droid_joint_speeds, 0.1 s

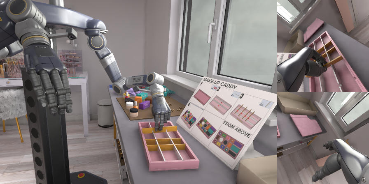R joints 81 69 -65 127 54 -100 48, 401 -331 1013, 0 0 -100, 94 -34 0, 96, tips 15 -12 123, 21 106 124, 4 106 125, -13 107 122, -28 104 102. L joints 42 31 -60 87 49 -68 -37, 511 99 796, 6 -3 -100, -57 82 -6, 0, tips 15 -40 125, 24 -54 126, 6 -55 125, -10 -43 56, -22 -42 51. Torso joints 558. Base. Camera 762 -610 1143, -43 87 -24, 89 45 2

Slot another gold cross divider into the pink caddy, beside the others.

[0.00, 0.00, 0.00, 0.00, 0.00, 0.00, 0.00, 0.00, 0.000, 0.000, 0.000, 0.000, 0.000, 0.000, 0.000, 0.000, 0.000, 0.000, 0.000, 0.000, 0.000, 0.000, 0.000, -0.03, 0.02, 0.03, -0.05, 0.06, -0.01, 0.01, 1.00, 0.000, 0.000, 0.000, 0.000, 0.000, 0.000, 0.000, 0.000, 0.000, 0.000, 0.000, 0.000, 0.000, 0.000, 0.000, 0.000, 0.000, 0.000, 0.00]
